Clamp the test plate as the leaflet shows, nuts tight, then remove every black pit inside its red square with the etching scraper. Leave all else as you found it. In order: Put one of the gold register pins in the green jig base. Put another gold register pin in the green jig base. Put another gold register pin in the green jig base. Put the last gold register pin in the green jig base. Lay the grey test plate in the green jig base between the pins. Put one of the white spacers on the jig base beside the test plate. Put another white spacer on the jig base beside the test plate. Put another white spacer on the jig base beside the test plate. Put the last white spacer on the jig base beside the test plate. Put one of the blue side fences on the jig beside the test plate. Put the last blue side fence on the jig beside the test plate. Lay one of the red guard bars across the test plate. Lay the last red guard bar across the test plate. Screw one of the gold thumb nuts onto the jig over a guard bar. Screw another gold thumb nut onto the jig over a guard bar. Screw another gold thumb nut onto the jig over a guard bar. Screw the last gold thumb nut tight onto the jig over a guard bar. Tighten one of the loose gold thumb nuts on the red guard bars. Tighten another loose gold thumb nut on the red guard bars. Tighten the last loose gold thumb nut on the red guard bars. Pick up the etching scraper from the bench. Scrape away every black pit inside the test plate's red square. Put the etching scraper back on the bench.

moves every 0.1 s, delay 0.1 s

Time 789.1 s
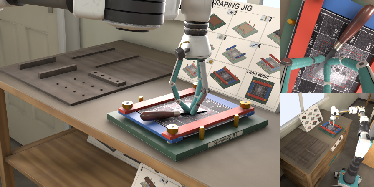C521 R529616524497600498439500579005t500487699i502505698m492504698e497532442

R493501506500494500500
R525502468500538500500
R540502440501566500500
R530502450
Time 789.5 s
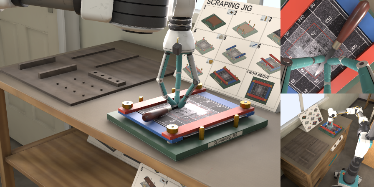C521 R527616527498600498433500574005t500488699i502505698m493505698e496531440

R508502487500512500500
R484502527499471500500e507506520
R465502551499446500500e512509536
R461501548499447500500
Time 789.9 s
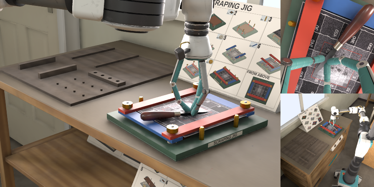C521 R530616523498600499444500583005t500487699i502504698m492504698e497531441

R470501531500464500500
hold
hold
hold
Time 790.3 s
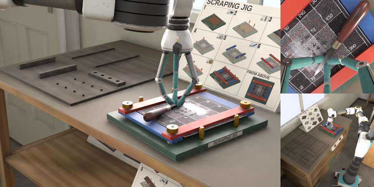C521 R522616533499600497416500555004t500487699i502504698m493504698e498532446

hold
R514502483500519501500
R529502466500539501500
R538502446500557500500
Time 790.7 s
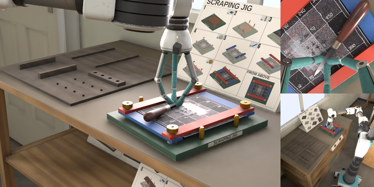C521 R524616531498600498421500561004t500488699i502505698m493505698e498532444

R532502444500557500500
R511502476500522500500
R487502519499479500500
R463502550499443500500
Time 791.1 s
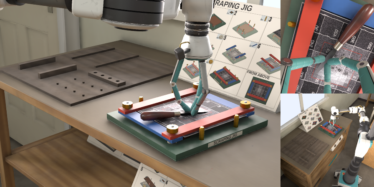C521 R532616518497600499457499590005t500488699i502505698m492504698e495530437

R452502556499435500500
R476502525500470500500
R510502487500517500500
R535502452500555500500
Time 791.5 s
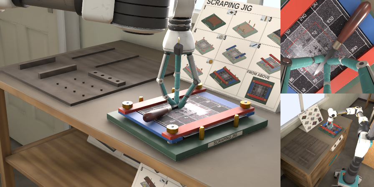C521 R522616531499600497417500556004t500487699i502505698m493504698e498533445

R538502439500565501500
R517502470500529501500
R491502514500483500500e504502511
R464502549500445500500e511508533
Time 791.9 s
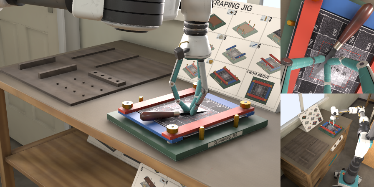C521 R532616518497600499456500590005t500488699i502505698m492504698e495530438

R452502556499436499500
R476502525499471500500
R510502487500517500500
R535502452501555501500
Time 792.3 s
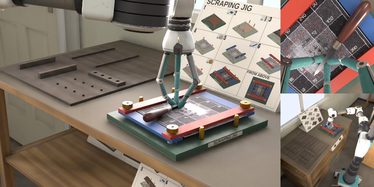C521 R522616532499600497418501557004t500487699i502505698m493504698e498532445

R538503439501564501500
R517502470500529500500
R491502514499483500500
R464502549499445500500
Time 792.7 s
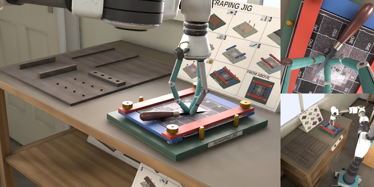C521 R532616518497600499456499590005t500488699i502505698m492504698e495530438

R452502556499436500500e511511535
R476502525500471500500
R510502487500517500500
R535503452500555500500
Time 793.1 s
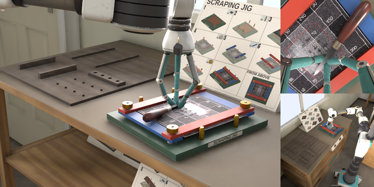C521 R522616531499600497418500557004t500487699i502505698m493504698e498532445

R538503439500564501500
R517502470500529501500
R491502513500483500500
R464503548500445500500
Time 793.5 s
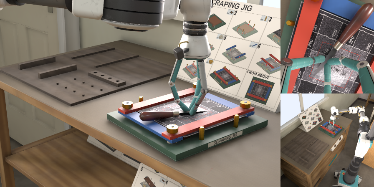C521 R532616518497600499456499590005t500488699i502505698m492504698e495530438

R452502556499436499500e511510535
R476502526499471500500
R510502488500517500500
R536503452500555501500
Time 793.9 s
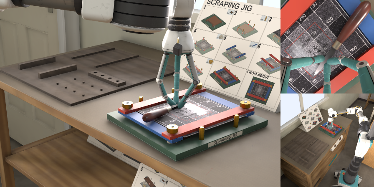C521 R522616531499600497418501557004t500487699i502505698m493504698e498532445

R538503438501564501500
R517503469500529501500
R491502514500483500500
R464502549499445500500
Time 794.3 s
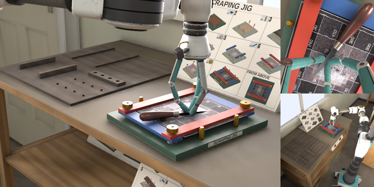C521 R532616518497600499456499590005t500488699i502505698m492505698e495530437

R452502557499435499500
R473502528499467500500
R505502494500510500500
R531503462501545501500
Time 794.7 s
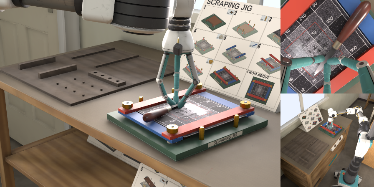C521 R522616532499600497416501555004t500487699i502504698m493504698e498533445

R538503447501557500500
R528502455500545500500
R515502472500526500500
hold
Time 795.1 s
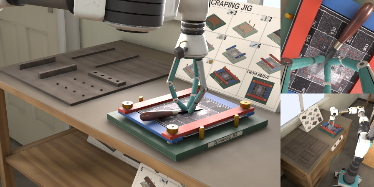C521 R532616519498600499455500589005t500488699i502506698m493505698e495530436

hold
hold
hold
R487503518499481500500
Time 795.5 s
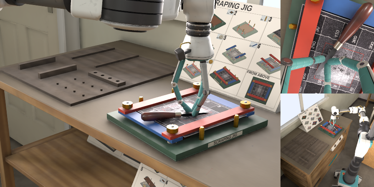C521 R533616518497600499460499592005t500488699i502506698m493505698e495530436

R475503538499460500500e510507528
R458502552499442500500
R455502548499443500500
R480502518500478500500
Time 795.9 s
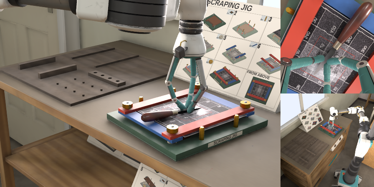C521 R526616528498600498427500568004t500487699i502504698m493504698e498532444

R513502482500522501500
R536503450501557501500
R539503438501565501500
R517503470500530500500
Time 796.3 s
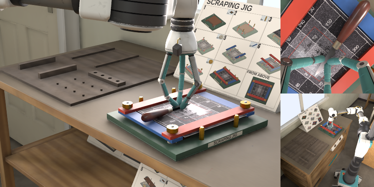C521 R528616524498600498440500580005t500488699i502506698m493505698e496530438

R491502514499483500500
R464503549499445500500
R452502556499435500500e512511538
R475502525500471500500
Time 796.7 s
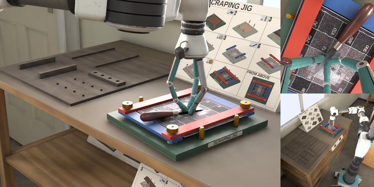C521 R527616526498600498431500572005t500487699i502504698m493504698e497532444

R510502487500517500500
R535503452501555500500
R538503439500564501500
R517502470500529501500
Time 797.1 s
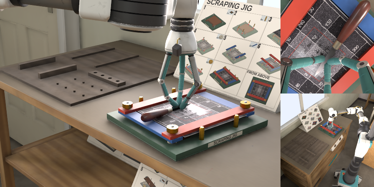C521 R528616524498600498440500580005t500488699i502506698m493505698e496530438

R491502514500483500500
R464502549499445500500
R452502556499436500500e511511535
R475502525499471500500e505505517
